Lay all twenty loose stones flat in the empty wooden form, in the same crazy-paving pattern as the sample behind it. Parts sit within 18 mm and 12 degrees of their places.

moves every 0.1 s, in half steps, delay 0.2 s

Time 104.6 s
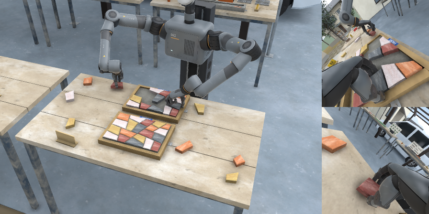C538 R427794685500600500503500600043t517516624i526576625m506575625r487541558e420703733 L519794627500600500595500469060t517492624i527416625m506415625r486457557e616701622

R582460445500514500500 L500468498t500505500i501494500m500494500r500501501
R584476443500514500500e517496434 L503472494500506500500t500505500r500501505
R586490443500514498500 L507482487500512500500r500503507
R584498445500514498500 L513492476500522500500r500502507
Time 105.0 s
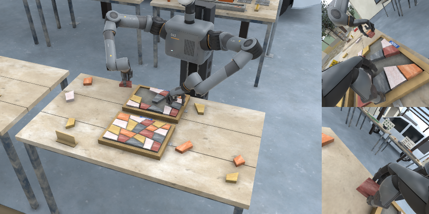C538 R445785673499600500513500599043t517516624i526576625m506575625r487542557e422701721 L519788626500600500595500467069t517496624i527410625m506410625r487458558e617699624

R584500445500514500500 L517496467500530500500r500501505
R584500445500514500500 L517500465500534500500
R584500445498514498500 L517500463500534500500
R582498445498514498500 L519500463500536500500
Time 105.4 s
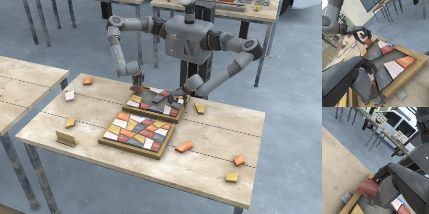C538 R464785661499600501524499597043t517516624i526576625m506575625r487542557e428705706 L522787619500600499586500449072t517497624i528409625m506409625r487460566e618702623

R582498445498514500500e540508441 L519500463502536500500
R584498443498514500500 L517500463502536498500
R584500445500514500500 L517500463500536498500
R582500447500514500500 L517500463498534500500
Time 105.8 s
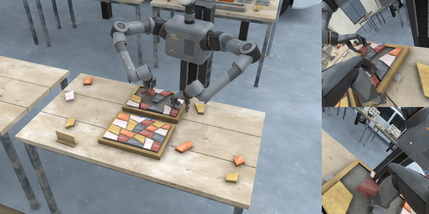C538 R482785649500600500534500594043t517516624i526576625m506575625r487542557e437708693 L526787611500600500569501427072t517497624i528409625m506409625r487460566e614705621

R577500448498514500500 L517498465500532500500
R563500457498512500500 L516498470500528500500
R549504469498508500500 L510500478498522500500
R530506479 L507500487498514498500
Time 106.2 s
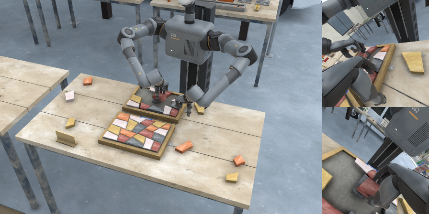C538 R499786638499600501544500590043t517516624i526576625m506575625r487542557e448712682 L530787603499600500549501413072t517497624i528409625m506409625r487460566e609707618

R514504491498502500500 L503500494500506498500
R505500497 L500500498500502500500
Rt502517497r500501499
hold
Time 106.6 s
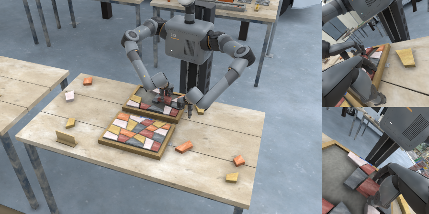C538 R503787635499600500546500589043t517516624i526576625m506575625r487542557e451714679 L531787601500600500543500410072t517497624i528409625m506409625r487460566e607707617

R500500500
L500498500
hold
R500498502
hold
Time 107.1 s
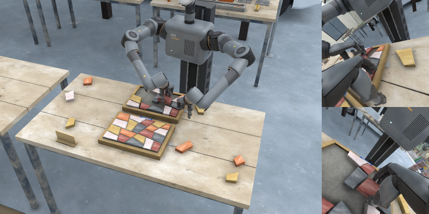C538 R503787635500600500546500589043t517516624i526576625m506575625r486543556e451714679 L531787601500600500543500410072t517497624i528409625m506409625r487460566e607707617

hold
R500504502
R501510504500498498500
R501512504
R500512502
R500516500
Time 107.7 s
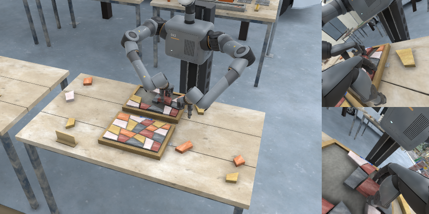C538 R504789635500600500545500589043t517516624i526576625m506575625r486543556e451715679 L531787601500600500543500410072t517497624i528409625m506409625r487460566e607707617

R500522500
R502520502
R502516502500502500500
R502510502
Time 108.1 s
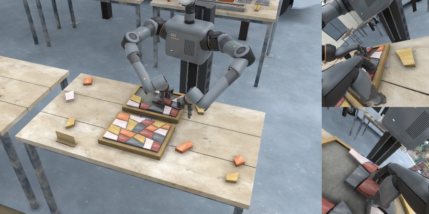C538 R504793635500600500545500589043t517516624i526576625m506575625r486543556e452717679 L531787601500600500543500410072t517497624i528409625m506409625r487460566e607707617

R501504504500502500500
R502500502
R502500502500502500500
hold
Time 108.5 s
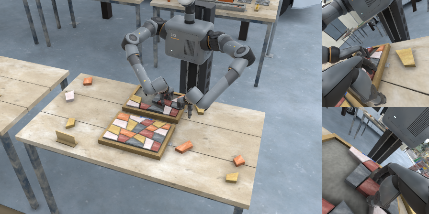C538 R504795636500600500546500589043t517516624i526576625m506575625r486543556e451718679 L531787601500600500543500410072t517497624i528409625m506409625r487460566e607707617

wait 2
Rt501508499i500496499m500495499
R500498500t500499500i500499500m500499500
R500494500i500501500m500501500
R500488500t500499500i500502500m500502500
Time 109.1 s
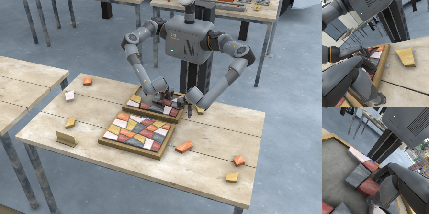C538 R504795636500600500547500588045t517515624i526576625m506576625r486543556e451718679 L531787601500600500543500410072t517497624i528409625m506409625r487460566e607707617

R500476500t500499500i500503500m500503500
R498468502t500498500i500503500m500504500r500500501
R482476507500504500500t500494500i501507500m500507500r500499505
R461488513500510500500t500495500
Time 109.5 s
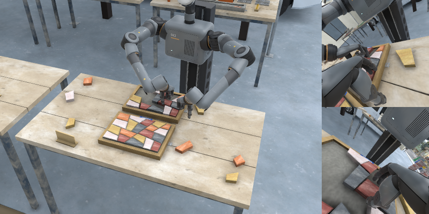C538 R504791636500600500547500588048t517513624i526579625m506578625r486543556e451717679 L531787601500600500543500410072t517497624i528409625m506409625r487460566e607707617

R435496522500518500500t500497500r500499505e449482541
R415500530500522500500i500501500r500499505
R403500536500526500500r500499505
R399500537500528500500r500499504
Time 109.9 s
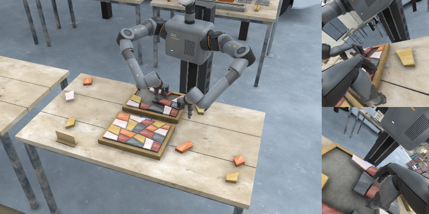C538 R491789640500600500557500582059t517509624i527585625m506584625r487541563e440712688 L531787601500600500543500410072t517497624i528409625m506409625r487460566e607707617

R395500537502528500500
R397500535502526500500
R397500537500528500500
R399500537500528500500
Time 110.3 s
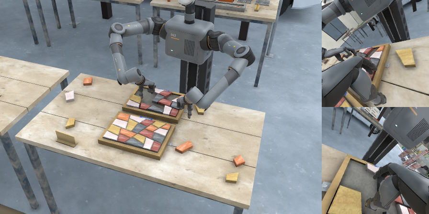C538 R468789648500600500573500568060t517508624i527585625m506585625r487540567e427711705 L531787601500600500543500410072t517497624i528409625m506409625r487460566e607707617

R399500537502528500500
R397500535502528500500e480494561
R397500535500528500500e485490556
R395500535500526502500
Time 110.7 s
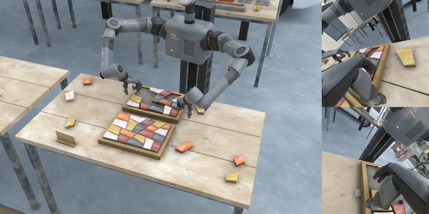C538 R446789656501600500586499551060t517508624i527585625m506585625r487540567e421710720 L531787601500600500543500410072t517497624i528409625m506409625r487460566e607707617

R397500535500526502500
R397502537500528500500
R397500537502528500500
R397500537502528500500
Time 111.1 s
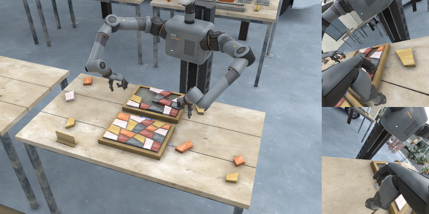C538 R426789663500600499594500535060t517508624i527585625m506585625r487540567e419709728 L531787601500600500543500410072t517497624i528409625m506409625r487460566e607707617

R399500535500528500500
R399502535500526502500
R399506535500526502500
R404514534500526502500
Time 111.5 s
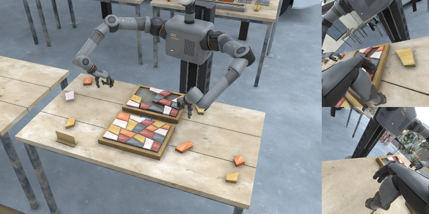C538 R401789672501600500599499512060t517508624i527585625m506585625r487540567e418713734 L531787601500600500543500410072t517497624i528409625m506409625r487460566e607707617

R419518529500522502500
R439520521502516500500
R463514511502510500500
R483508505
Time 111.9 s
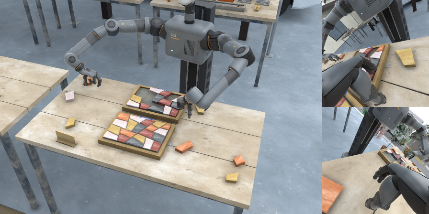C538 R383792679501600500600499495060t517508624i527585625m506585625r487540567e418720731 L531787601500600500543500410072t517497624i528409625m506409625r487460566e607707617

R493502503500502502500
hold
hold
hold
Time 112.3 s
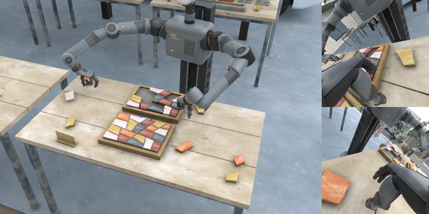C538 R380794679500600500600500492060t517508624i527585625m506585625r487540567e418722730 L531787601500600500543500410072t517497624i528409625m506409625r487460566e607707617

hold
B507500503
B518500507
B530500512
B541501517
